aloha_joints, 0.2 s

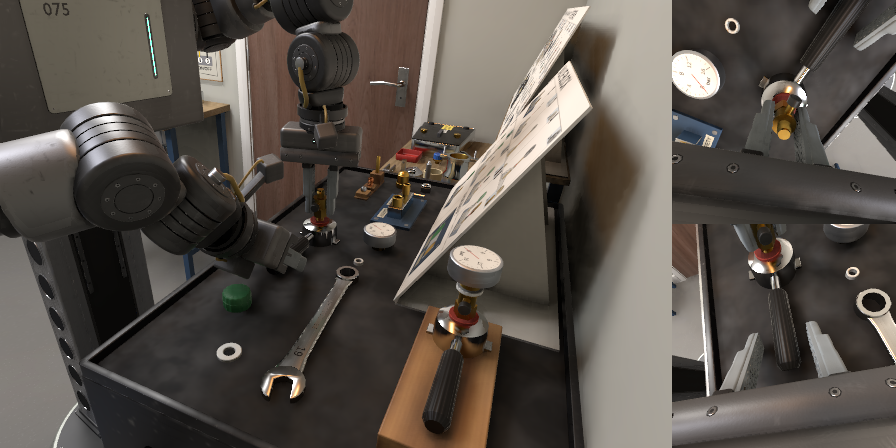R joints 67 28 -67 100 -62 6 -121, 500 -10 18, -8 74 -67, 99 10 0, 46. L joints 113 11 -115 106 -65 16 -60, 490 92 59, 0 0 -100, -90 -44 0, 21. Torso joints 767. Camera 845 -392 337, -49 74 -46, 82 57 4
[1.971, 0.195, -2.001, 1.844, -1.134, 0.285, -1.055, 0.19, 1.164, 0.493, -1.175, 1.746, -1.088, 0.101, -2.105, 0.42, 0.767]

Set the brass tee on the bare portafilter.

[1.991, 0.183, -2.039, 1.846, -1.092, 0.295, -1.493, 0.09, 1.164, 0.493, -1.175, 1.745, -1.088, 0.101, -2.105, 0.09, 0.767]
